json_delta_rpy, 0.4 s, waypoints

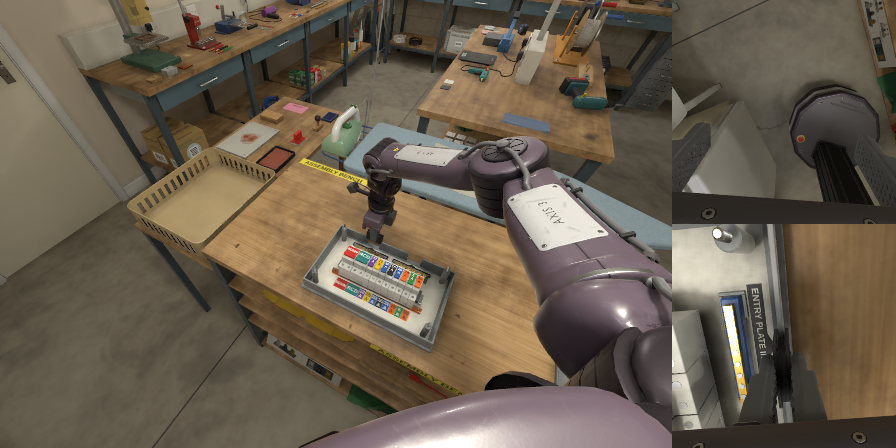R 595 -327 926, 0 1 -100, 65 -76 0, 10. L 367 431 1220, 0 0 -100, 22 -98 0, 110. Base. Head -21 49. Camera 129 -27 1597, 61 -23 -75, -35 -94 0

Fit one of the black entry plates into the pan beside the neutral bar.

{"right": {"position": {"x": -0.3, "y": 0.2, "z": -2.8}, "rotation": {"roll": 0.0, "pitch": -0.1, "yaw": 0.0}, "grip": 0.00}, "left": {"position": {"x": -0.3, "y": 0.0, "z": 0.0}}}
